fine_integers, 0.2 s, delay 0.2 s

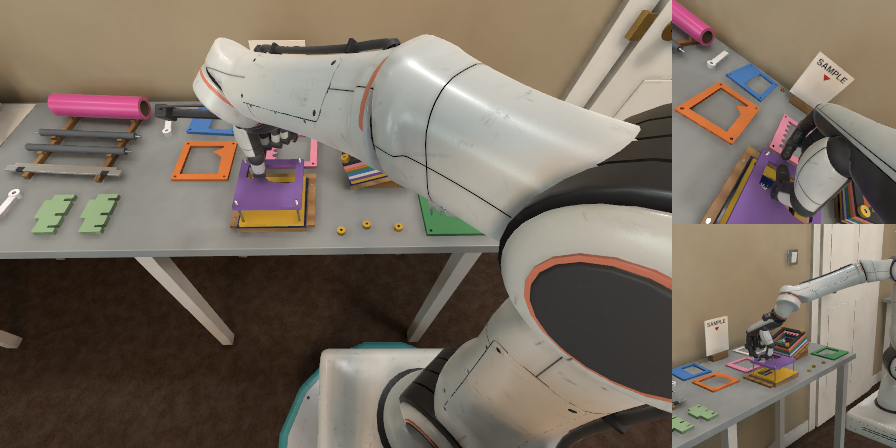R 515 309 848, -1 4 -100, 100 0 -1, 1, tips 24 50 155, 26 80 158, 10 63 90, -15 61 80, -32 60 72. Base. Head 0 54. Camera 13 157 1329, 58 0 -81, 0 -100 0
51493,30928,84832,-21916,-21970,-302,113,2401,4951,15514,2561,8042,15760,950,6344,8963,-1477,6072,7983,-3180,5985,7229,0,0,0,-14,9487

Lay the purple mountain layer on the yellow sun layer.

51501,30931,82506,-21906,-21952,-328,0,2606,6309,14883,2775,6818,15121,947,6346,8954,-1502,6091,7957,-3125,5987,7221,-1,4,1,-10,9481
